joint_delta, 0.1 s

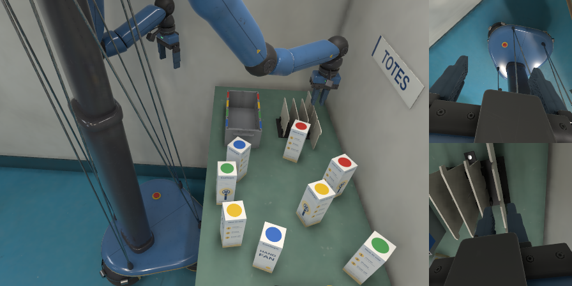R joints 13 32 60 0 -91 -58, 607 -337 153, 0 0 -100, 71 -71 0, 22. L joints 0 -21 132 0 -111 0, 295 215 199, 0 0 -100, 0 -100 0, 94. Torso joints 831. Base. Camera -313 -738 806, 49 52 -70, 75 -66 3

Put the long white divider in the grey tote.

R500502497499500500500 L501501499500500499500 B500500500
